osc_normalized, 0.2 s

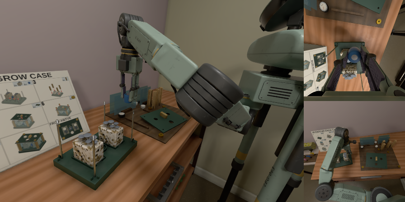R 644 101 217, -1 -1 -100, -99 11 0, 32. Base. Camera 401 586 395, 27 -90 -34, -94 -32 11

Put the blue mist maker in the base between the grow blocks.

[0.094, 0.284, -0.050, 0.000, 0.000, 0.000, 0.63, 0.000, 0.000, 0.000]
